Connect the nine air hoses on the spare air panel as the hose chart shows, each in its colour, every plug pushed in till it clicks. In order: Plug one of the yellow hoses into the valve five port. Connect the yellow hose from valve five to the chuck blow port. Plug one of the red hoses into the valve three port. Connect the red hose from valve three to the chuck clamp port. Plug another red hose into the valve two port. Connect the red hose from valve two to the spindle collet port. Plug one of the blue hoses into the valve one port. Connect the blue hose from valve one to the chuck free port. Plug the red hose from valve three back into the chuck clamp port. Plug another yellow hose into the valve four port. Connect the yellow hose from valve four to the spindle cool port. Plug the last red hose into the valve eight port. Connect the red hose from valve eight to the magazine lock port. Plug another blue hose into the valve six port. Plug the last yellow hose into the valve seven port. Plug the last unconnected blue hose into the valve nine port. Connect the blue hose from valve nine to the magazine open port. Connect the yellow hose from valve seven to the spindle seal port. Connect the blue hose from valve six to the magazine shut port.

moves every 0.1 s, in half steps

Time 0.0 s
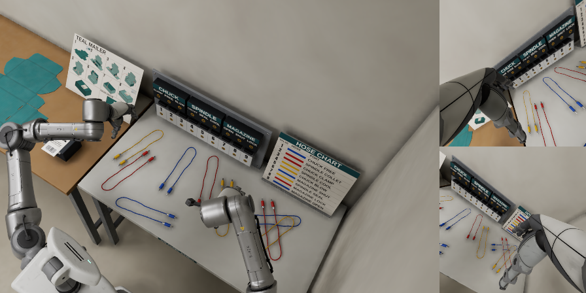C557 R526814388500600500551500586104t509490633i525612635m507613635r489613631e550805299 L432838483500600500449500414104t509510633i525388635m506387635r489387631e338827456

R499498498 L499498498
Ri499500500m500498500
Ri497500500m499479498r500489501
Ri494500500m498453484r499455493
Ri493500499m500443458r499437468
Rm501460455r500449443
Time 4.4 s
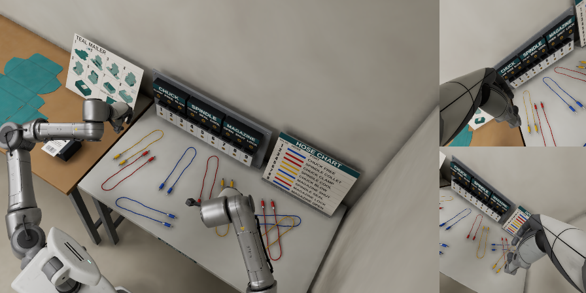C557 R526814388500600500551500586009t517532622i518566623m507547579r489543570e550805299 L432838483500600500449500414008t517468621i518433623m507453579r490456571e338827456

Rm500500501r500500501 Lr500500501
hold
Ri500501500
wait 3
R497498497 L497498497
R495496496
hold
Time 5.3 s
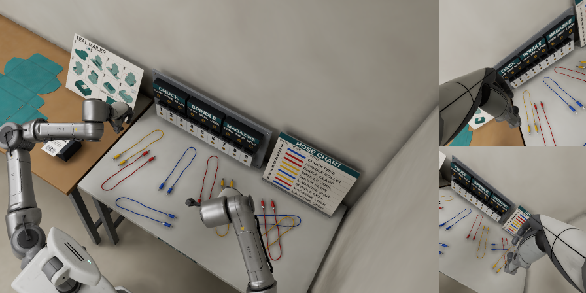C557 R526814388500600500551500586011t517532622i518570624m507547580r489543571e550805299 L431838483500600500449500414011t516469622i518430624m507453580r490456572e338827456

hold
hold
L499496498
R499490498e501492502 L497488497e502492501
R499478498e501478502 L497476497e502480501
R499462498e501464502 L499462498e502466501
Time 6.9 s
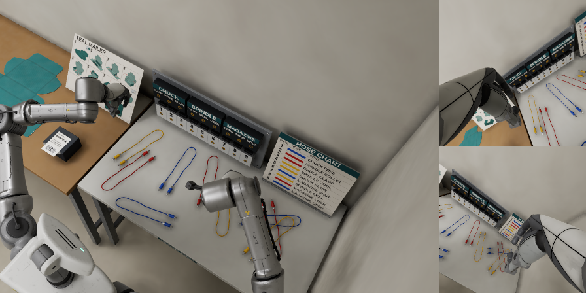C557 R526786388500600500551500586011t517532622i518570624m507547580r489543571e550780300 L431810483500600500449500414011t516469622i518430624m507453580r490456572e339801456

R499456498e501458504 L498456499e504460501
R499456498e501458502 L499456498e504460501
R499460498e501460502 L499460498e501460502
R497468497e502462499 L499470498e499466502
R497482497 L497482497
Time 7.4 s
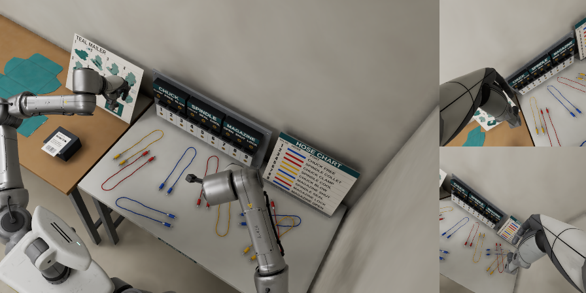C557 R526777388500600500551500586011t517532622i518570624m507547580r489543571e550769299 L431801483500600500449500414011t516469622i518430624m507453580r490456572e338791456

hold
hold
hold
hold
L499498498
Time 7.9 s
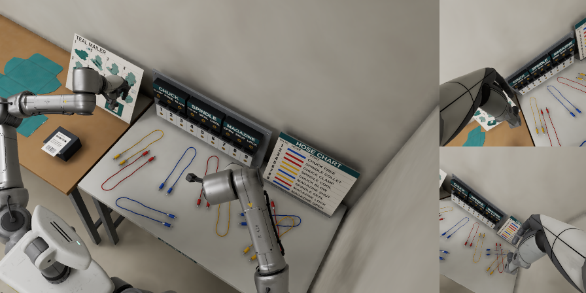C557 R526777388500600500551500586011t517532622i518570624m507547580r489543571e550768299 L431800483500600500449500414011t516469622i518430624m507453580r490456572e338790456

B503502500
B511508499
B521516498
B531523498
B539529498
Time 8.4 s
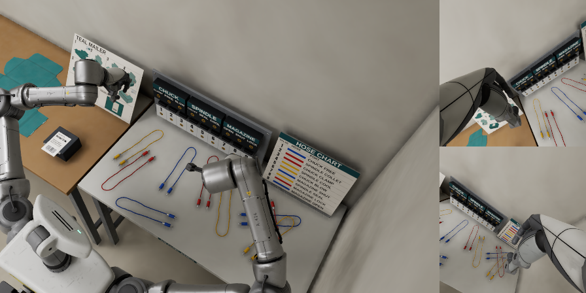C557 R525777399500600500551500586011t517532622i518570624m507547580r489543571e549768309 L431800494500600500449500414011t516469622i518430624m507453580r490456572e338790466

B546533498
B549535497
B549535497
B546534497
B542531497
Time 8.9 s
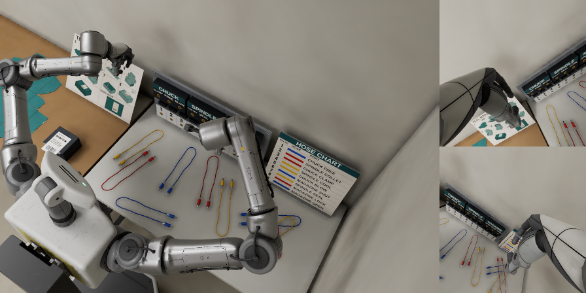C557 R523777429500600500552500585011t517532622i518570624m507547580r489543571e546768337 L430801526500600499448499415011t516469622i518430624m507453580r490456572e336790497

B535526498
R499498496 B526519498
B516511499
hold
hold
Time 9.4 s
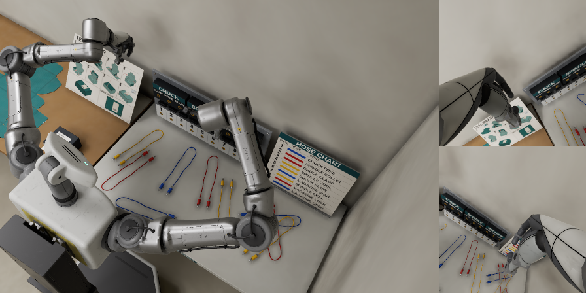C557 R522777440500600500552500585011t517532622i518570624m507547580r489543571e545768351 L429801537500600499448499415011t516469622i518430624m507453580r490456572e336790512

L501494490
hold
hold
hold
hold
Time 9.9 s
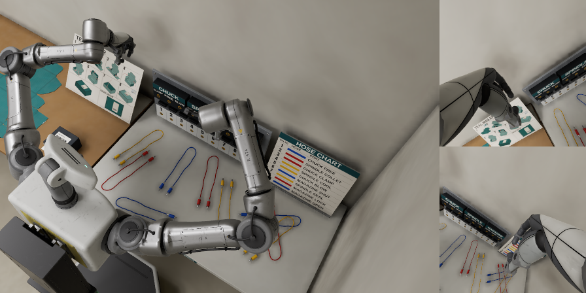C557 R522777440500600500552500585011t517532622i518570624m507547580r489543571e545768351 L430801537500600499448499415011t516469622i518430624m507453580r490456572e336790512

hold
hold
hold
hold
R497500503
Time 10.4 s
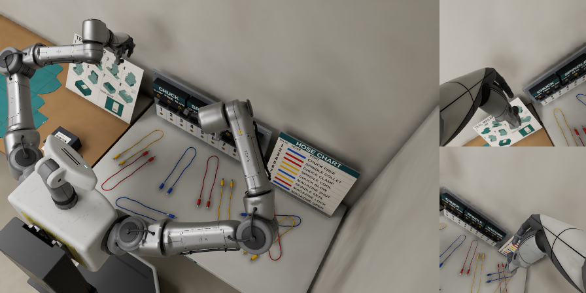C557 R522777440500600500552500585011t517532622i518570624m507547580r489543571e545768351 L430800537500600500448500415011t516469622i518430624m507453580r490456572e336790512

R490504506501500504500
R478510511501502513500
R469516516501504519500
R456522523501506527500
R446528531501506535500e507510529
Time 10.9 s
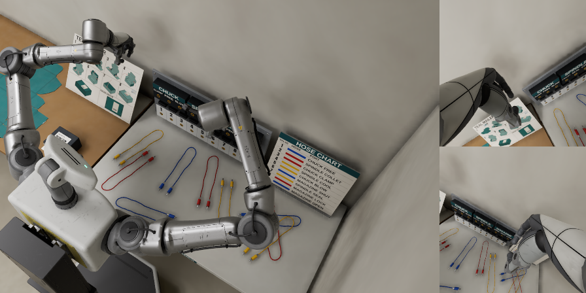C557 R514781444484599501554508583011t517532622i518570624m507547580r489543571e546769354 L430800537500600500448500415011t516469622i518430624m507453580r490456572e336790512

R434532536498510543500e507510535
R425534538494514550500e507514541
R415536539490518559500e508520548
R408534541486524567500e509526550
R403530542479530575500e510530555
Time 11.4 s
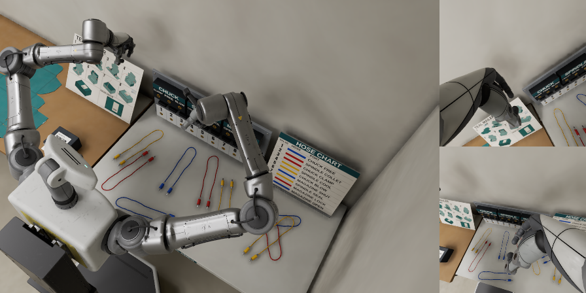C557 R491789455438578500554544572011t517532622i518570624m507547580r489543571e547773365 L430800537500600500448500415011t516469622i518430624m507453580r490456572e336790512

R400526541469534581500e509536558
R401524543458540584500e508542562
R406520547447546587500e507548564
R411516550436552590500
R421516555423554591500
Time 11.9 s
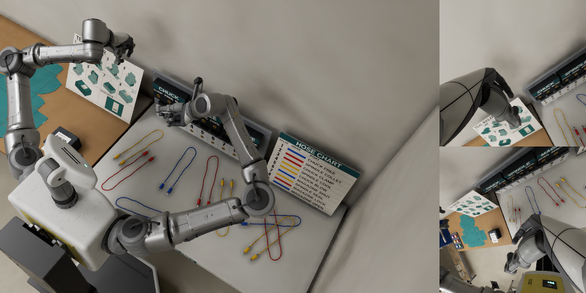C557 R465792468402515513518596520011t517532622i518570624m507547580r489543571e549783380 L430800537500600500448500415011t516469622i518430624m507453580r490456572e336790512

R432520560409554589500
R444528568395554587500
R453542572383554584500
R461558574373550583500
R465574573366546581500
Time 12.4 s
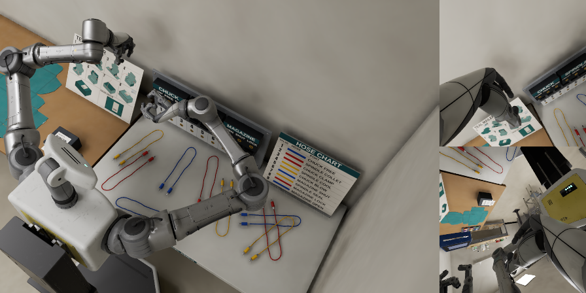C557 R453802489424487564441554440011t517532622i518570624m507547580r489543571e548801397 L429800537500600500448500415011t516469622i518430624m507453580r490456572e336790512

R468590570356540579500
R467608568350536579500
R469614576352536579500
R478608596368544573500e465602544
R489606607390550561500e462588541
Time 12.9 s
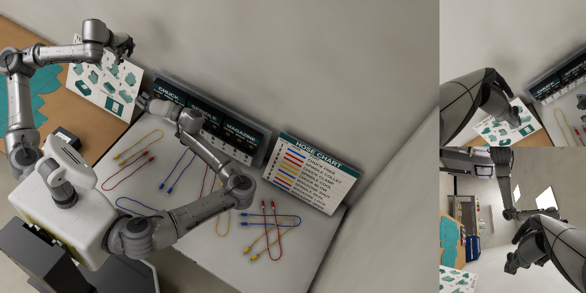C557 R447831513443538573428434477011t517532622i518570624m507547580r489543571e541825409 L429801537500600500448500415011t516469622i518430624m507453580r490456572e336790512

R498614599407550545500e461578535
R494626575413544530500e459578530
R481638545416534520500e455576529
R469642514417524515500e456570523
R460640489419516509500e459556522
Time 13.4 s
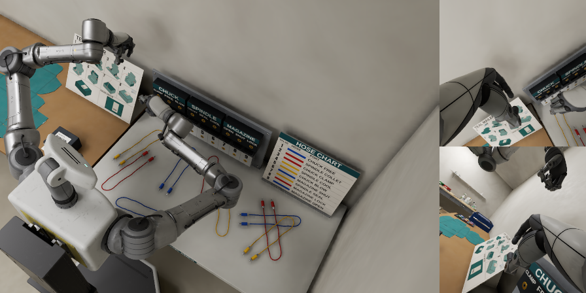C557 R444865527449572548449431551011t517532622i518570624m507547580r489543571e531842417 L429800537500600500448500415011t516469622i518430624m507453580r490456572e336790512

R441640457414504503500e458546526
R439616442421496499500e460538526
R449584438433492496500e466520526
R451566430441486496500e468512524
R453550429449484498500e471508523
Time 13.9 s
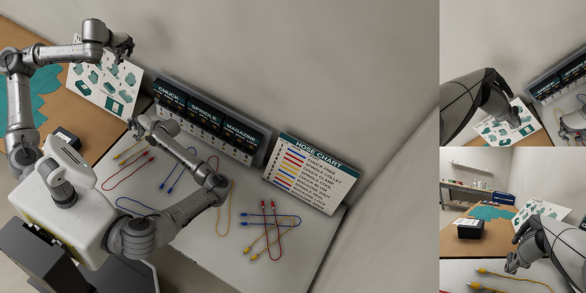C557 R428892509448585491445475579011t517532622i518570624m507547580r489543571e522851423 L429800537500600500448500415011t516469622i518430624m507453580r490456572e336790512

R457534430455482498500e472510519
R464522434463482498500e474510518
R470514444469484500500
R477508454475486501500
R484502467483490502500
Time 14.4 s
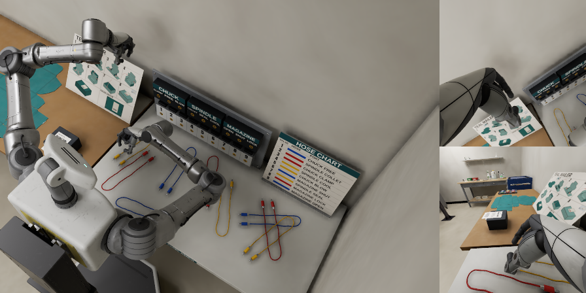C557 R420897493452578460434498575011t517532622i518570624m507547580r489543571e517853426 L429800537500600500448500415011t516469622i518430624m507453580r490456572e336790512

R493500479492494500500
R497498489
hold
R501498498500500500500
hold
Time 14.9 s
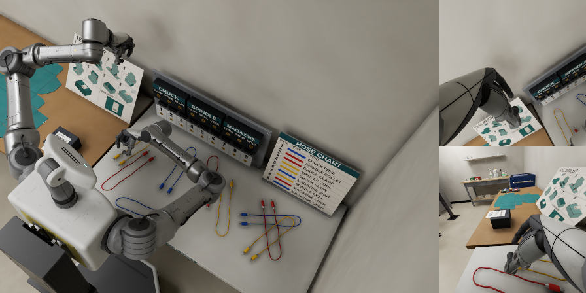C557 R419897492452577457433500574011t517532622i518570624m507547580r489543571e516853427 L429800537500600500448500415011t516469622i518430624m507453580r490456572e336790512

R501500498
R503512503
R508530510
R512550518
R514562523500500500500
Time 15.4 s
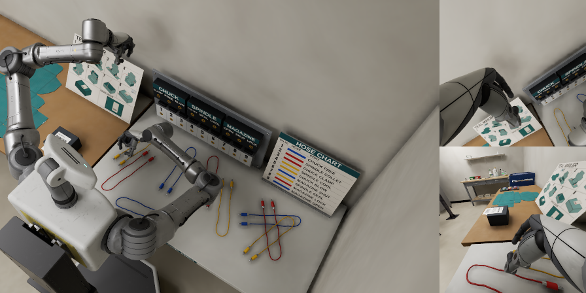C557 R421905495452576457433500574011t517532622i518570624m507547580r489543571e513856427 L429800537500600500448500415011t516469622i518430624m507453580r490456572e336790512

R515568527
R515568527
R513558522
R510544517
R508526508
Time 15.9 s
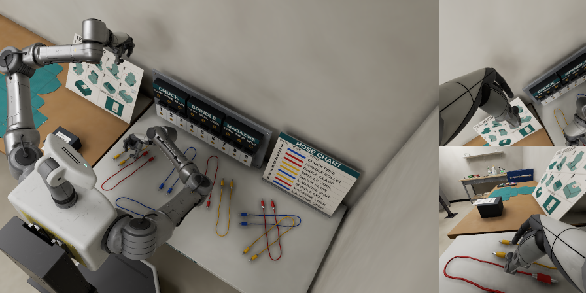C557 R424921502452576456432500574011t517532622i518570624m507547580r489543571e504863429 L429800537500600500448500415011t516469622i518430624m507453580r490456572e336790512

hold
hold
hold
hold
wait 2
R502498499
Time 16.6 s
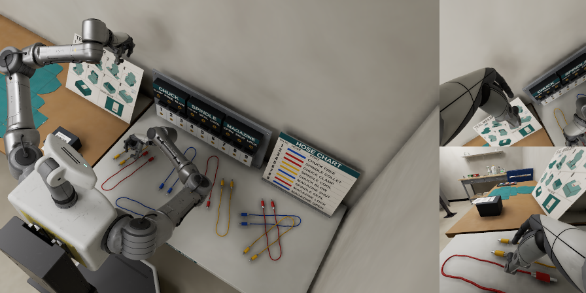C557 R425921502452577457433500574011t517532622i518570624m507547580r489543571e504864429 L429800537500600500448500415011t516469622i518430624m507453580r490456572e336790512

hold
hold
hold
R488510484
R475524470
R468534464500498500500
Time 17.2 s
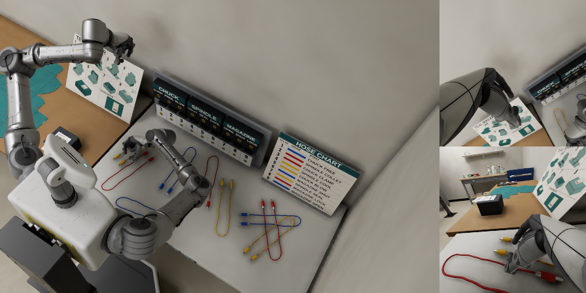C557 R422924499452576456433500574011t517532622i518570624m507547580r489543571e503866427 L429801537500600500448500415011t516469622i518430624m507453580r490456572e336790512

R469534469
R478534475
R486526484e490510499
R494514490e493502502
Rt500500501
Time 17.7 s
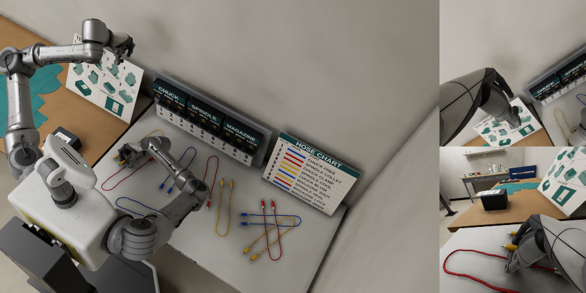C557 R418931495453577456432500573011t517532621i518570624m507547580r489543571e502869426 L429800537500600500448500415011t516469622i518430624m507453580r490456572e336790512

hold
hold
hold
Rt500499503
Rt500498503
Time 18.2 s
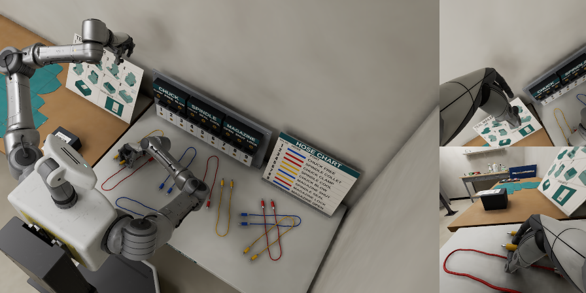C557 R418931495453577456432501573011t517532621i518570624m507547580r489543571e501869426 L429800537500600500448500415011t516469622i518430624m507453580r490456572e336790512

hold
hold
hold
Rt500502501i500496500
Rt501504501i501495500
Rt500501501i501494500
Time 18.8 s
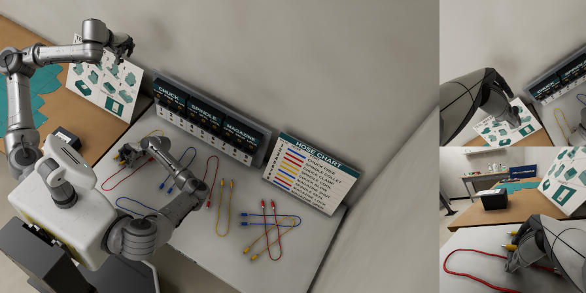C557 R418930495453577456432501573008t517533622i518568624m507547580r489543571e501869426 L429800537500600500448500415011t516469622i518430624m507453580r490456572e336790512

R495508495t500499501i501494500
R495508495i500494500
Ri500494500
Rt500499501i501494500
Ri501494499
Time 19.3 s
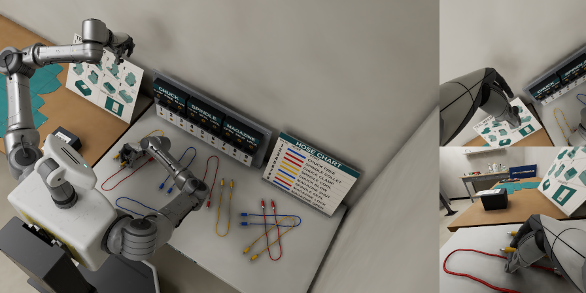C557 R418931495453577456432501573005t517532621i519559625m507547580r489543571e501869426 L429800537500600500448500415011t516469622i518430624m507453580r490456572e336790512

Rt500501500i501497498
Rt500507499i501492495m500500498r500500498
Rt501513498i502488493m500500496r500500497
Rt501514497i502487492r500500497
Rt501514498m500500497r500500497
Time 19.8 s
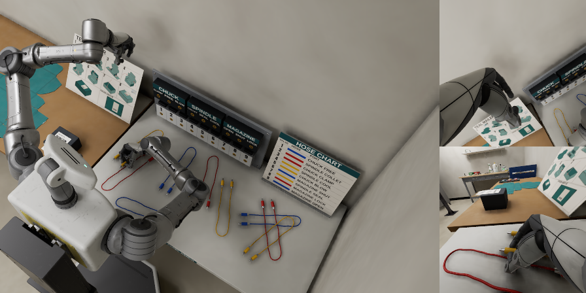C557 R418931495453577456432501573003t517532620i521556623m507547576r489543568e501869426 L429800537500600500448500415011t516469622i518430624m507453580r490456572e336790512

Rt501514497m500500497r500500497
Rt501514497m500500497r500500497
Rt501514497m500500497r500501497
Rt501514497m500500497r500501497
Rt501514497m500500497r500501497
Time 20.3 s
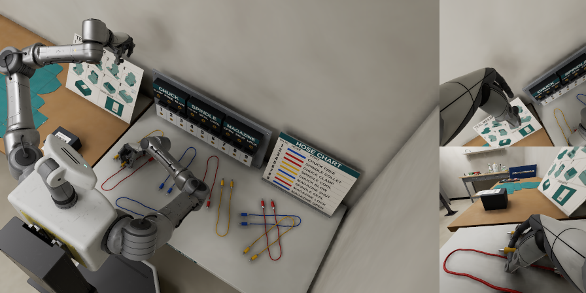C557 R418931495453577456432501573003t517532621i523555622m507547572r489544564e501869426 L429800537500600500448500415011t516469622i518430624m507453580r490456572e336790512

R497502495t501514497m500500497r500501497
R497492495t501514497m500501498
R495478495t501514497m500501498r500501499
R497462495t501514496i499488493m500501499r500501499
R501462496t501514495m500501499
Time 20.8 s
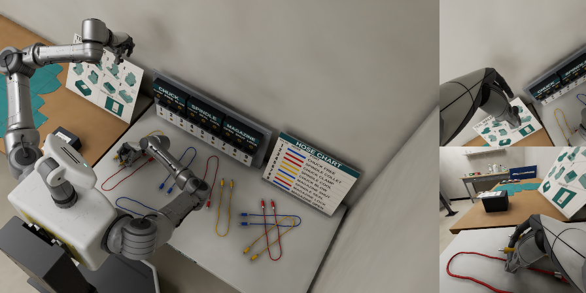C557 R417927494453577456432500573002t517533622i523555623m507548568r489546560e503868426 L429801537500600499448500415011t516469622i518430624m507453580r490456572e336790512

R503478497t501514496
Rt501514496
Rt501513496
Rt501513495
Rt501513495
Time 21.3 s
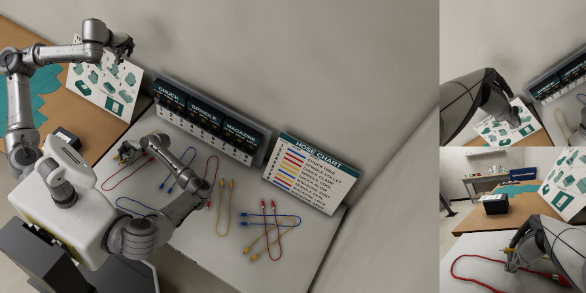C557 R417924494453577456432500573003t517533622i520556623m507549568r489546560e504867426 L429800537500600500448500415011t516469622i518430624m507453580r490456572e336790512

R503494497500502500500t501513495
R509474498499508498500t501513495
R520452501495518495500t501513496
R534432503489532493500t501513496
R545424502486544492500t501513496
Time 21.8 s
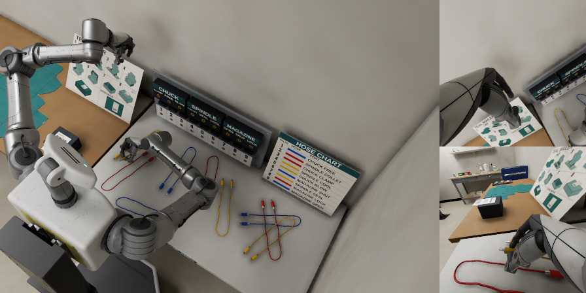C557 R421916495450577460442505582003t517533622i520556623m507549568r489546560e512861424 L429800537500600499448500415011t516469622i518430624m507453580r490456572e336790512

R552432500486550492500t501513495
R552446500483554493500t501513495
R550460499481554495500t501513496
R550468499480554497500t501513496
R551470497482554499500t501513496
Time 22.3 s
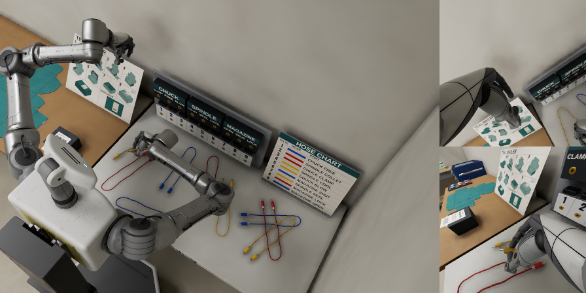C557 R434902497439575475487522597003t517533622i520556623m507549568r489546560e525856415 L429800537500600500448500415011t516469622i518430624m507453580r490456572e336790512

R551470497482554499500t501513496
R551474497481554501500t500513496
R552476500481554503500t500513496
R550478499480554505500t500513496
R551482497479554507500t500513495
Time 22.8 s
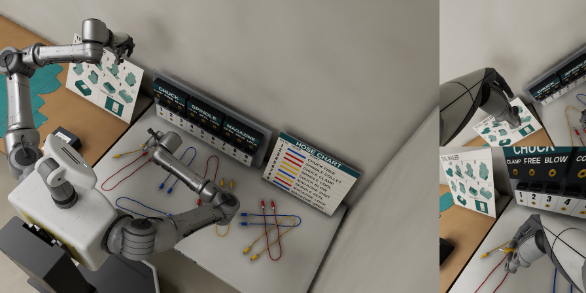C557 R447895498430571495532538587003t517533622i520556623m507549568r489546560e530859407 L429800537500600500448500415011t516469622i518430624m507453580r490456572e336790512

R551488497481554509500t500513495e507508481
R551490497483554510500t500513496e507508483
R551496497482554512500t500513496
R551500497484554514500t500513496
R551504497486554515500t500513496
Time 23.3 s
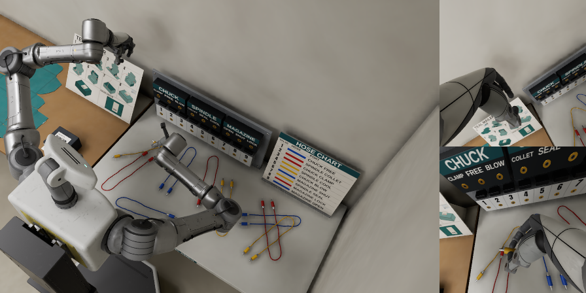C557 R460892499426565521563554555003t517533622i520556623m507549568r489546560e531862401 L429800537500600500448500415011t516469622i518430624m507453580r490456572e336790512

R551510497488554515500t500513496
R551514497489554518500t500513496
R551518497488552520500t500513496e492528477
R549524497490552520500t500513496e490530475
R549526497494554521500t500513496i502487492e485536473
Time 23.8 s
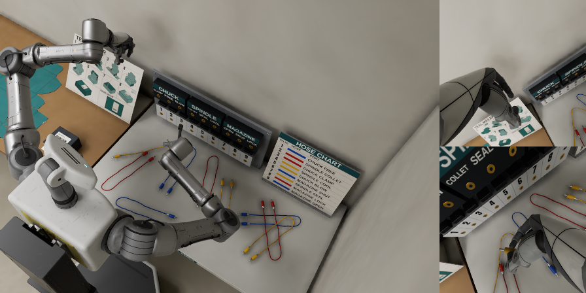C557 R474896500433556549570570516003t517533622i520556623m507549568r489546560e529870394 L429800537500600500448500415011t516469622i518430624m507453580r490456572e336790512

R548528499498554522500t500513496e465558470
R546530498500552521500t500513496e434586467
R544532498500552521500t500513496e405602470
R546532500502554521500t500513496e388598477
R550534508505554520500t500513496e385584487
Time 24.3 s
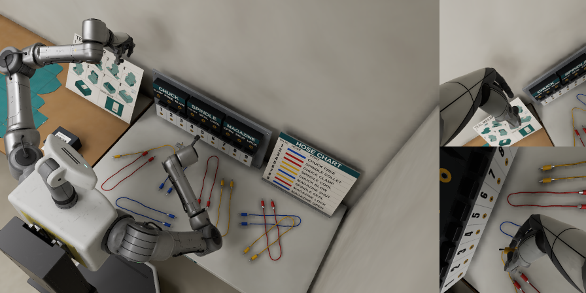C557 R488903501453544576554583485003t517533622i520556623m507549568r489546560e512891386 L429800537500600500448500415011t516469622i518430624m507453580r490456572e336790512

R551538518507550519500t500513496e389564503
R551540535505536512500t500513496e415536522
R545536548505520505500t500513496
R536528549502510501500t500513496
R528520541t500513496
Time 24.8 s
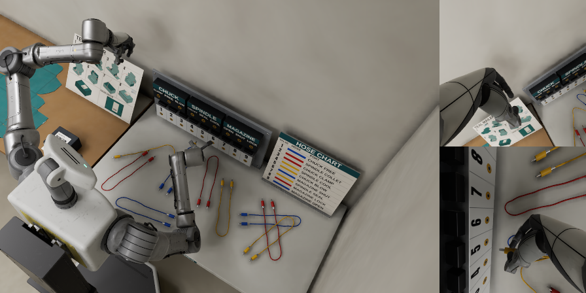C557 R501913511471538588540588475003t517533622i520556623m507549568r489546560e496898391 L429801537500600500448500415011t516469622i518430624m507453580r490456572e336790512

R514510523t499513496
Rt499513496
Rt499513496
Rt499513496
Rt499513496
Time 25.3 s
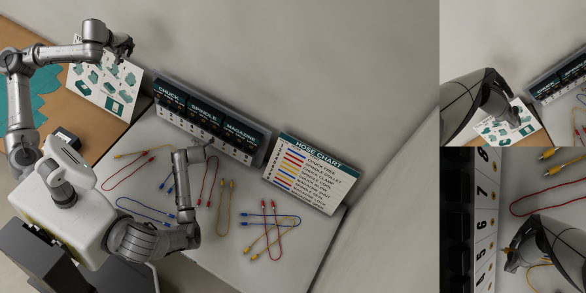C557 R503914515472538588540588475003t517533622i520556623m507549568r489546560e496897393 L429800537500600500448500415011t516469622i518430624m507453580r490456572e336790512

Rt499513496
R500498500t499513496
Rt499513496
Rt499513496
R499498498t499513496
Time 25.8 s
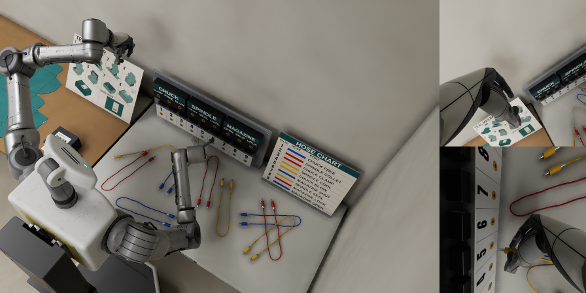C557 R503914515472538588540588475003t517533622i520556623m507549568r489546560e495897393 L429800537500600500448500415011t516469622i518430624m507453580r490456572e336790512

Rt499513496
Rt499513496
R504500501499500502500t500521492i504480486m500500501r500500501
R507500506495502505500t502529487i506474479
R509500511492504506500t501529487
R511500511493504504500t501530486i506473478
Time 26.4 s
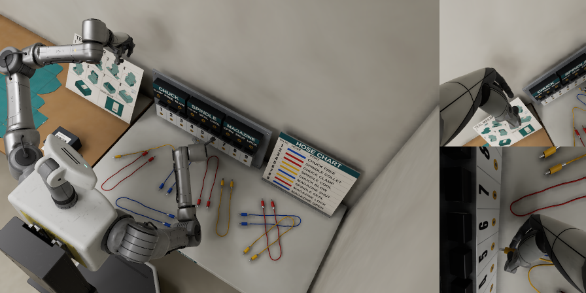C557 R504915516472540587537588472003t517533622i520556623m507549568r489546561e496896396 L429800537500600500448500415011t516469622i518430624m507453580r490456572e336790512

R511500511493502504500t500525490i505476483m500500499r500501499
R508498508t500520493i504480487m500501498r500501498
R508496508t499514495i503485491
R506498508t499514495i503486491
R506498508t499514495
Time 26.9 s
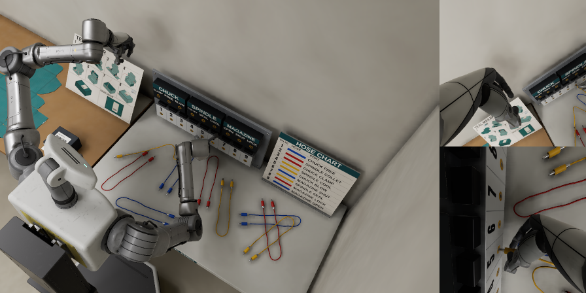C557 R506915520472542586535588468003t517533622i520555623m507550566r489547559e497893400 L429800537500600500448500415011t516469622i518430624m507453580r490456572e336790512

R507498506t499515495m500499501r500500501
R505498505t499517495i503484490
R503498503500502500500t499520493i504482487
Rt500523491i505479485
Rt500526489i505477482
